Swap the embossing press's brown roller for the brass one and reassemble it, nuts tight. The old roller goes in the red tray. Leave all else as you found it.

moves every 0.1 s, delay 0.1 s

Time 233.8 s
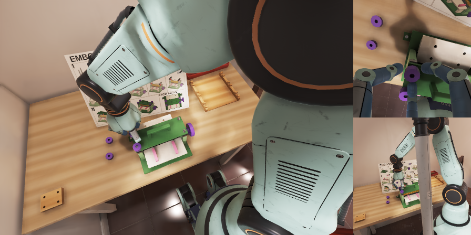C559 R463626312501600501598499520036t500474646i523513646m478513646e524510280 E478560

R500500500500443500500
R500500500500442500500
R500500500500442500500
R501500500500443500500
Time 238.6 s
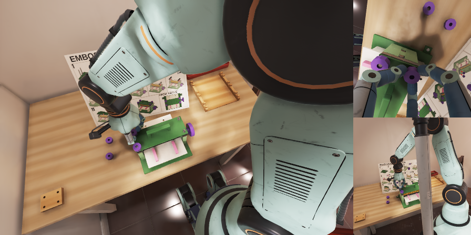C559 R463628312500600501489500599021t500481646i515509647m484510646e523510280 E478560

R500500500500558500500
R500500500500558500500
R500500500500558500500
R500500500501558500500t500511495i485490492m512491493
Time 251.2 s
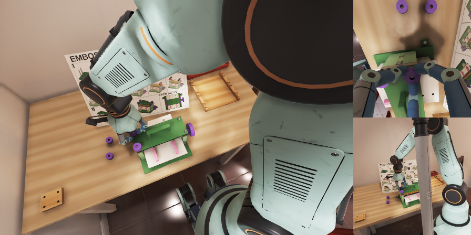C559 R463628312500600501532499595021t500482645i517503644m485512645e523511280 E478560

Ri483504494m507485494
Rt500508496i489499495m508492496
R501499501t500503499i495501499m502496499
Rt500499500i501501500m499500500
Rt500497500i502502500m497501500
Rt500496500i503503500m496502500
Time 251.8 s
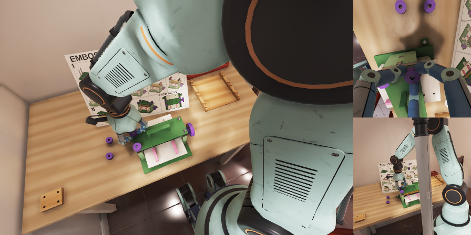C559 R463628312500600501533499594023t500481646i519503645m485513645e523511280 E478560

hold
hold
Rt500498500i501504501m498499501
Rt500497501i501505502m497499501
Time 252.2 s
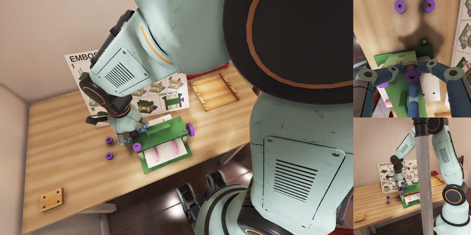C559 R463628312500600501534499594030t500477646i522506645m481515645e523511280 E478560

Ri501506502m497499501
R500499500i501504501
R500498500t500499500m498500500
R500497500t500499500
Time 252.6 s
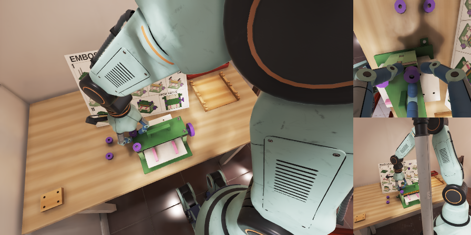C559 R463628312500600501533499594035t500475647i522512647m478514646e523510280 E478560

R500497500i500501500
R500497500
hold
hold
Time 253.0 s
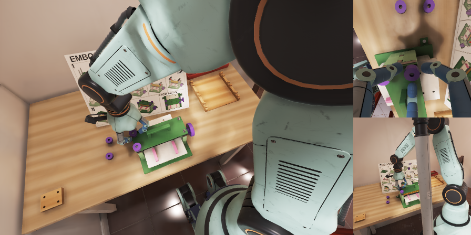C559 R463626312500600501533499594037t500474647i522513647m477514646e524510280 E478560

hold
R500491500500483500500
R499483499500466500500
R493484497500460500500
R485489494500459500500t500497500i503502500m497501500
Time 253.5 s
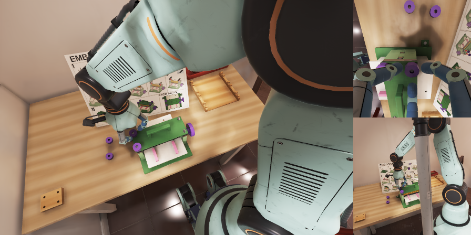C559 R463623312500600501509499600037t500474647i522513647m477514646e526509278 E478560

R472498488500460500500
R462508483500459499500
R460521482500460500500
R464532484500460501500
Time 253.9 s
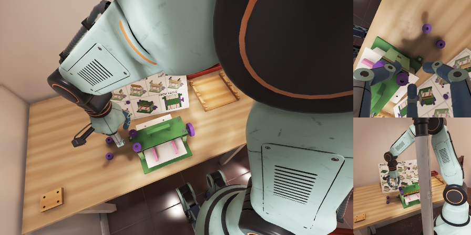C559 R451622307500600501449500586042t500471647i525515647m475515646e519512279 E478560

R470540487500459501500
R475544489500459500500
R482544492500459500500
R488538495499463501500
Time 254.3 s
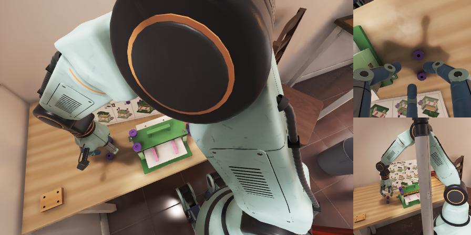C559 R438638301501600500408500540043t500471647i525515647m474515646e503521282 E478560

R495523498499477501500
R499507499500492501500
hold
R500499500
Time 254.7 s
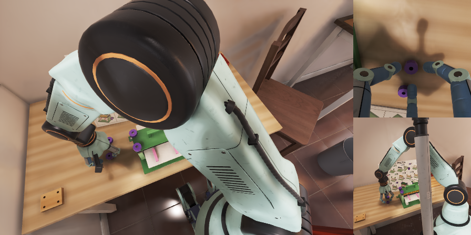C559 R435649300500600500400500505043t500471647i525515647m474515646e496526284 E478560

hold
hold
R501507501
R502514502t500506500i495497500m505497500
R501515501t500512500i489494500m510494500
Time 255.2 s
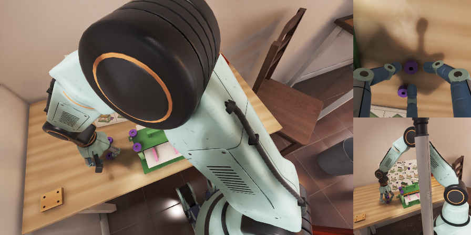C559 R435650300500600500400500505043t500471647i525515647m474515646e496527284 E478560

R500513500t500512500i489494500m510494500
R500508500t500502499i497498499m503498499
Rt500506497i492495496m508495496
Rt500511495i486492492m514492493
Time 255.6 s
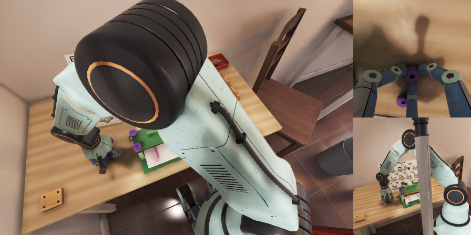C559 R435655301500600500400500505024t500481647i517510647m482510647e493529285 E478560

Rt500514494i484491491m516491492
Rt500512495
R500499500i485492492m516491492
R500494500
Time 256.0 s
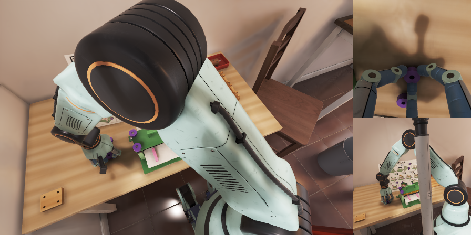C559 R435655301500600500400500505021t500482646i516509646m483510646e493529285 E478560

R500488500
R500481500
R500478500
R500485500
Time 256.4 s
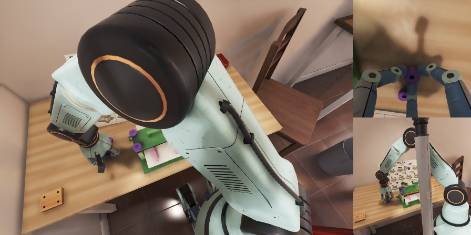C559 R435650301500600500400500505021t500482646i516509646m483510646e496527284 E478560

hold
hold
hold
R508480503500487500500
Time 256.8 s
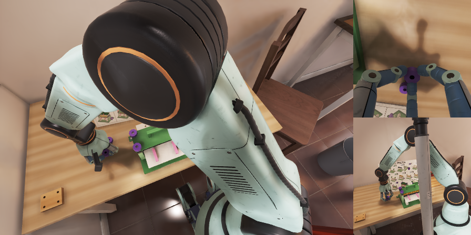C559 R435646301500600500400500505021t500482646i516509646m483510646e498525283 E478560

R516460507501474500500
R524455509500469500500
R528458511500468499500
R532463513500469499500
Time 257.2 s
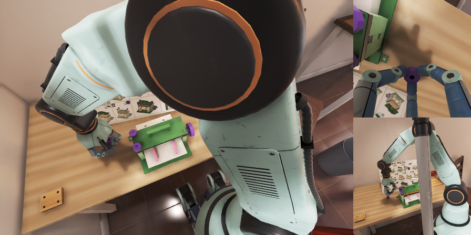C559 R443631304499600500405499468021t500482646i516509646m483510646e508517281 E478560

R536467515500468499500
R542475517500468499500i486493493
R545482519500469499500
R547488520500469499500
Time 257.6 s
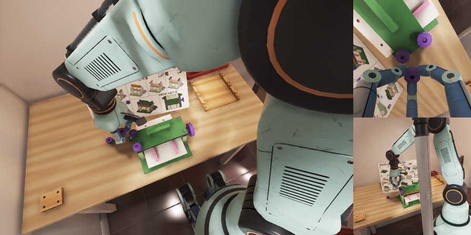C559 R460618310500600500431500428021t500482646i515509646m483510646e524509278 E478560

R547492520500469499500
R548495520500468499500
R549499520501468499500
R549501521501469499500
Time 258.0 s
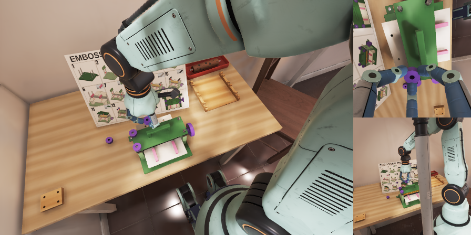C559 R480614319500600500472500404021t500483646i515509646m483510646e537505273 E478560

R548501520500469499500
R542505518500469499500
R533509514501471499500
R519507508501482499500
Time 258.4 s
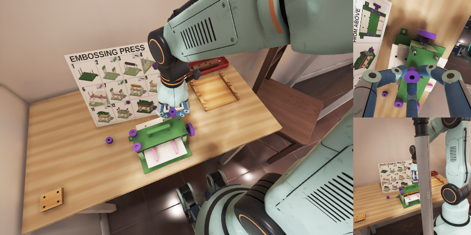C559 R500616327499600499519500402021t500483646i515509646m483510646e543504269 E478560

hold
hold
hold
R500507500500499499500
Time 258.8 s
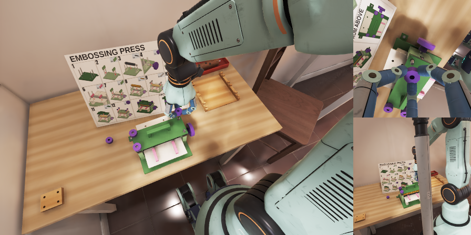C559 R503617328500600500529500404021t500483646i515509646m483510646e543504269 E478560

R501513500
R500514500m516490491
R500512500
R500509500
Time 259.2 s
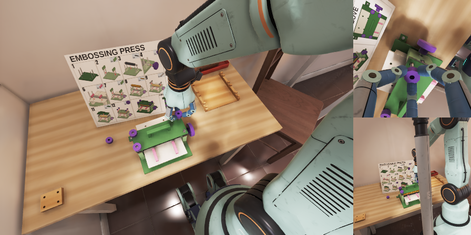C559 R503622328501600500530500405021t500483646i515509646m482509646e542504271 E478560

R500506501
R500505500
R500504500
R500502500
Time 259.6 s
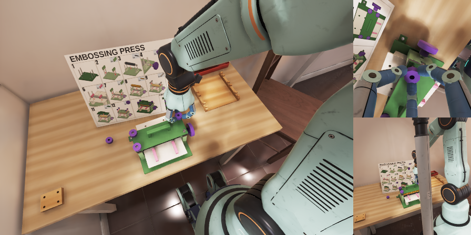C559 R503625328501600500530500405021t500483646i515509646m482509646e540505273 E478560

hold
hold
R500503500
R500506500
R500506500
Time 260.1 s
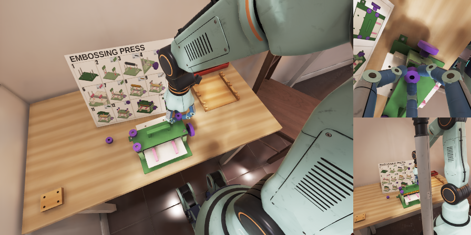C559 R503626328501600500530500405021t500483646i515509646m482509646e540505274 E478560

R500503500500504500500
R500502500500524500500
R500502500500546500500
R500502499501557500500
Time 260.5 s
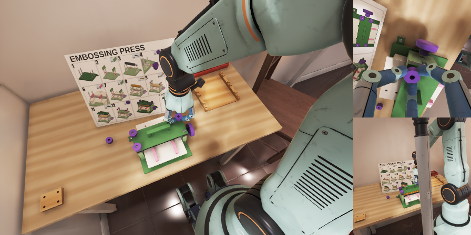C559 R503627328500600500506500400021t500483646i516509646m483510646e539505275 E478560

R500502499500559500500
R500502499500559500500
R500502500500560499500
R500502500499558500500
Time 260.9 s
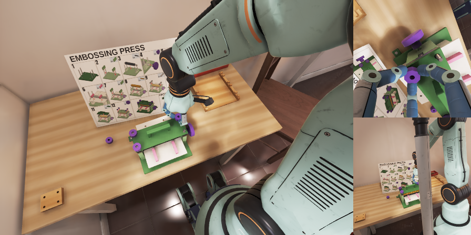C559 R503627328500600500426500432021t500483646i516509646m483510646e540505274 E478560

R500502500499558500500
R500502500500558500500i486494494
R499502500500559500500
R499502500500559500500
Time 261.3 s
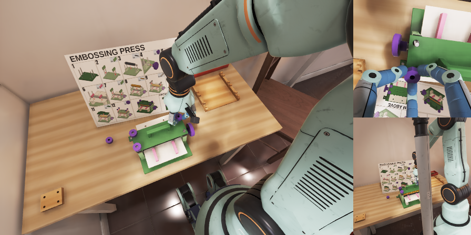C559 R503627327500600500401500513021t500483646i516509646m483510646e540505274 E478560

R499502500500559500500
R499502500500559500500
R499502500500559500500
R499502501500559500500
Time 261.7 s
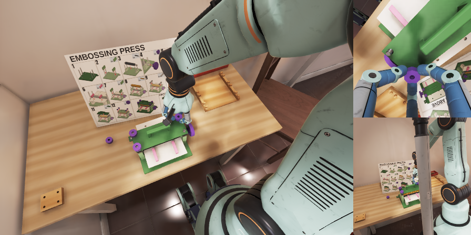C559 R503627327500600500448500585021t500483646i516509646m483510646e540505274 E478560

R499502501500558500500
R500502501500559500500t499512494i485495493
R500502501500559500500
R500502501500558500500
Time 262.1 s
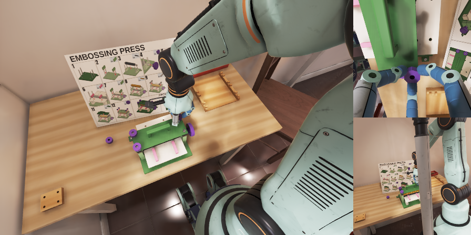C559 R503627328500600500532499595021t500483646i516509646m483510645e540505274 E478560

R500502501500559500500
R500502501500559500500
R501502501500558500500
R501502501500558500500
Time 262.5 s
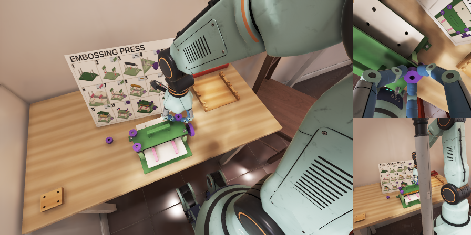C559 R502627328500600500594499535021t500483646i516509646m483510646e539505275 E478560

R501502501500558500500
R501502500500559500500
R501502500500555500500t500509496i489496495m512492494
R501501500500536500500t500503499i496499499m504497499
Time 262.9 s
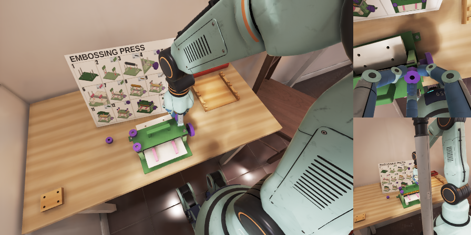C559 R503627328500600500588500452021t500483646i516509646m483510646e539505275 E478560

R500500500500514500500t500499500i501500500m499500500
R500500500t500497500i503502500m498501500
R500500499500495500500t500495500i504503500m496502500
R500498499500474500500t500493500i506504500m495503500
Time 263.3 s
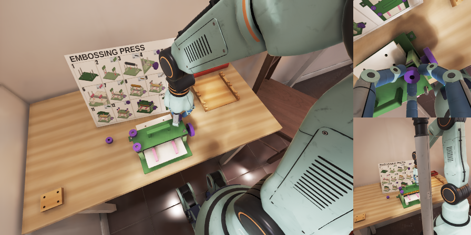C559 R503627328500600500576500435026t500480646i518510646m481511646e539505275 E478560

R500496499500453500500m497502500
R500497500500444500500i503501500
R500499500500442500500
R500500500500442500500
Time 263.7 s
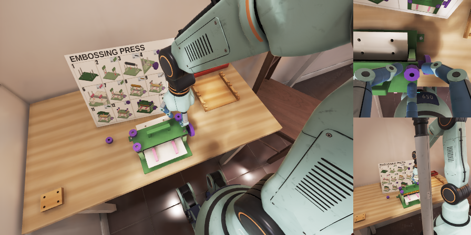C559 R503626328500600500600500498037t500474646i523513646m477513646e540505274 E478560

R500500500500442500500
R500500500500442500500
R500500500500442501500
R500500500500443501500
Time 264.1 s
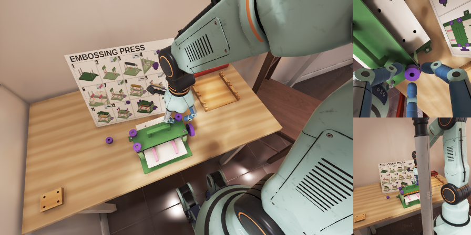C559 R503626328500600500565500576037t500474646i523513646m477513646e540505274 E478560

R500500501500443500500
R500500501500441500500
R500500500500442500500
R500500500500442500500
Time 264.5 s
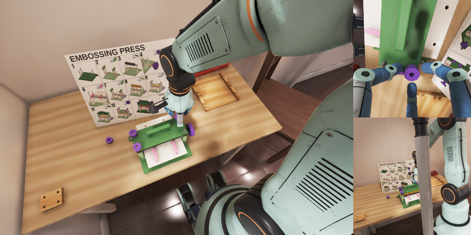C559 R503626328500600500483500599037t500474646i523513646m477513646e540505274 E478560

R500500500500441500500
R500500500500443500500
R500500500500443500500
R500500500500442500500
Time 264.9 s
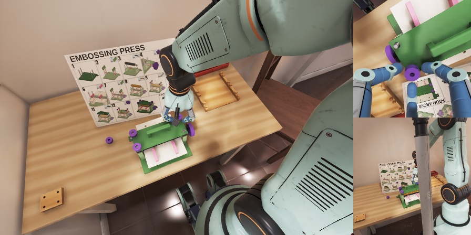C559 R503626328500600500413500550037t500474646i523513646m477513646e540505274 E478560

R500500500500442500500
R501501498500441499500t500500501i504498501m500500501
R500501498501442500500i503500501
R500500499500442500500
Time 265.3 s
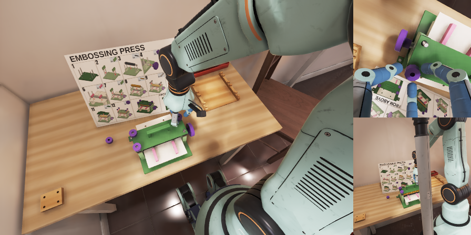C559 R503626328500600500407500464037t500473647i522513646m477513647e540505274 E478560

R500500500500442500500
R500502501500442500500
R500503500500443500500t500506500i495497500m505497500
R500503500500443500500i491495500
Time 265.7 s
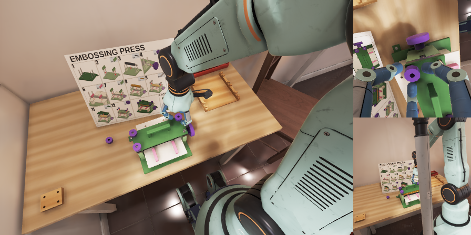C559 R503626328501600500468500405036t500474647i523513647m477513647e540505274 E478560

R500503500500446500500t500506500i495497500m505497500
R500502500501467500500t500506500i495497500m506497500
R500501500500488500500t500503498i496498498m505499498
R500501499500498500500t500507496i490494494m511497494
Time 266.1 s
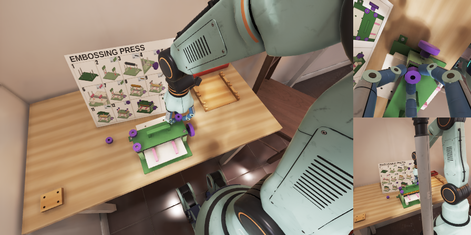C559 R503627328501600500529500404023t500481647i517510647m482508648e539505275 E478560

Rt500512494i484490491m516493491
Ri484490491m517493491
hold
R500500499501504500500t500511495
